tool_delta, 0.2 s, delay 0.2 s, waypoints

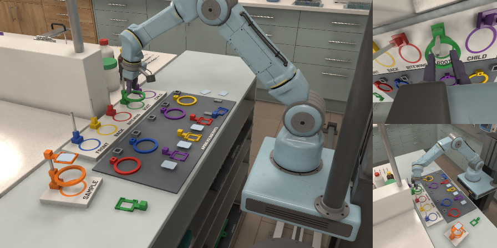R -217 543 1158, -18 98 7, 40 1 92, 27. Camera 1529, -1 51 86, 100 2 0

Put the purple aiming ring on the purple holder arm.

R413502499500498500500
